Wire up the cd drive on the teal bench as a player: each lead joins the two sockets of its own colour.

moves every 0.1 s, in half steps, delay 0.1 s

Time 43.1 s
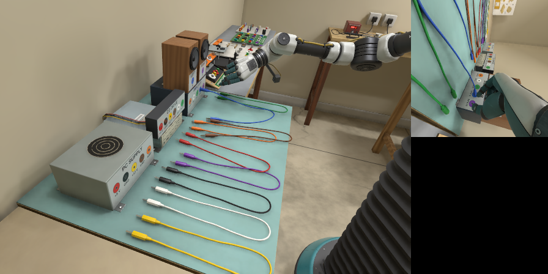C536 R523599472420556523468493406008t515531625i515563625m506543574r490540566l478539559e645563465

R503520497
R503536497
R501548496
R501550498
R503546499
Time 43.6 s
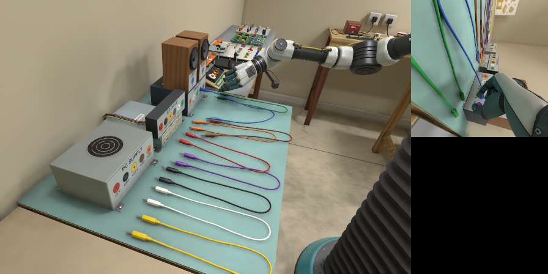C536 R523607471420556523468493406008t515531625i515563625m506544574r490540566l478539559e644566462

R503534497
R503520497
R503508497
hold
hold
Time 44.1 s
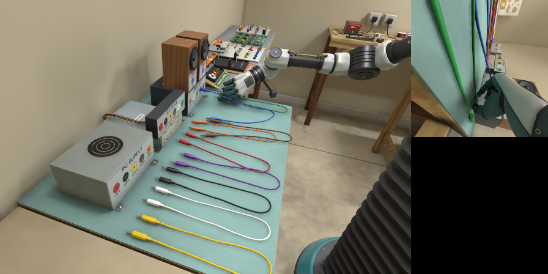C536 R523615471420555523468493406008t513531625i515563625m506544574r490540566l478539559e642569459

R501498498t503499500
Rt503506500i500495500
hold
Rt502506500i500494500
Rt502506500i501494500
Rt502502499i500498499
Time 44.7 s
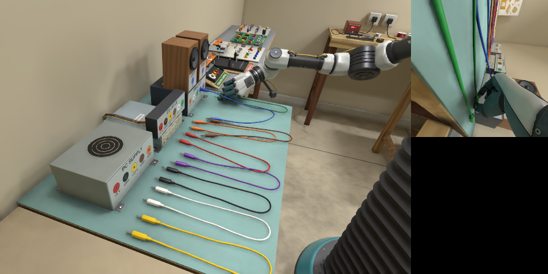C536 R523616471420555523468493406002t513535625i516559626m506544574r490540566l478539559e641569459

Rt502508497i501493497m500500499r500500499
Rt503514495i502488495m500500497r500500497l500500497
Rt504517494i503484494l501500497
Rt503516495m500500497r500500497
Rt503515495m500500497r500500497l501501498
